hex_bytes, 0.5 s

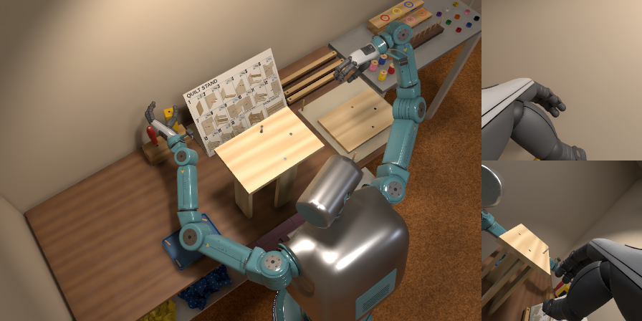R 330 1143 990, -45 87 -21, -79 -50 -37, 38, tips 15 20 124, 21 73 126, 4 73 126. L -312 1295 998, 4 1 100, 98 20 -4, 64, tips 15 -7 125, 21 -86 126, 4 -86 125. Base. Camera 2397, -2 86 51, 100 2 0

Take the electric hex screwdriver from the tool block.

8008008008008008009A880080080080080080080080080074B851A0F8D77FA608564800800800800800800800800800800800800
